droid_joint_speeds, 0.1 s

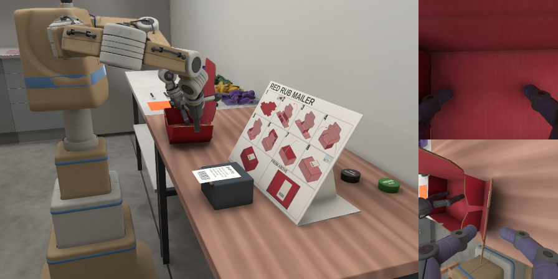R joints 97 69 -112 111 -37 20 -130, 385 -254 131, 18 67 -72, 0 -74 -68, 27, tips 0 -22 146, 0 22 146. L joints 90 -6 -117 82 -61 -17 -97, 435 36 18, 35 -3 -94, -10 -100 0, 90, tips 0 53 146, 0 -53 146. Torso joints 547. Base. Camera 95 -1381 502, 27 90 -35, 96 -29 0

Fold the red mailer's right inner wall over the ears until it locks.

[-0.42, 0.14, -0.12, -0.26, 0.47, 0.11, -0.50, 0.78, 0.000, 0.000, 0.000, 0.000, 0.000, 0.000, 0.00, 0.01, 0.00, 0.00, 0.01, 0.00, -0.01, 0.26, 0.000, 0.000, 0.000, 0.000, 0.000, 0.000, 0.000, 0.000, 0.000, 0.00]
